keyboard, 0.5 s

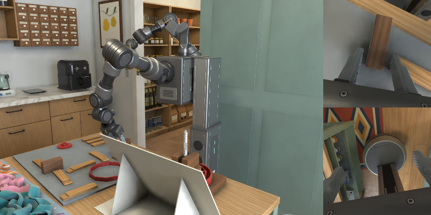R -203 209 1939, 0 100 0, 56 0 83, 110. L -218 494 1361, 29 82 49, 86 0 -51, 44. Base. Camera 563, 0 22 97, 100 0 0

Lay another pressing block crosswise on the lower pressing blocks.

L> d1 f5 w2 x40
